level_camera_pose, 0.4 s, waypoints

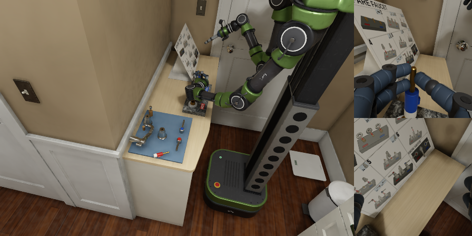R 299 702 1466, -34 77 55, 85 0 52, 126, tips 0 -75 146, 12 74 147, -12 74 147. L 194 836 1244, -1 7 100, 100 -1 1, 3, tips 0 10 145, 12 -10 146, -12 -9 146. Base. Camera 988, 3 71 70, 100 -5 0
R575675616466577555585500552126t500500500i500500500m500500500 L548709561499507600600499501003t500500500i500500500m500500500 B500500500

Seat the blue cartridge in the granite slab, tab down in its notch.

R575675616467577555585500552126 L548714561496509599600503504000t500489495i500508497m500511495 B500499500
